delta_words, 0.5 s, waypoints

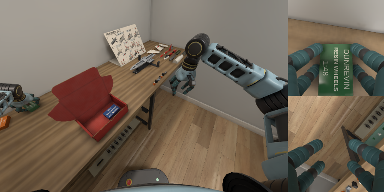R 186 356 363, -2 100 1, -100 -2 0, 35, tips 18 -26 131, 19 26 131, -19 26 131, -19 -26 131. L -737 493 369, -51 82 26, 45 1 89, 37, tips 19 27 131, 19 -26 131, -19 -31 131, -19 31 132. Base. Head -4 48. Camera 1340, 0 75 67, 100 0 0

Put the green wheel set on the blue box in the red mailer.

R right 0 close 1t500499500i500500500m500500500r500501500 L right 5 up 35 open 2t500500500i500499500m500510498r500489498 B500500500
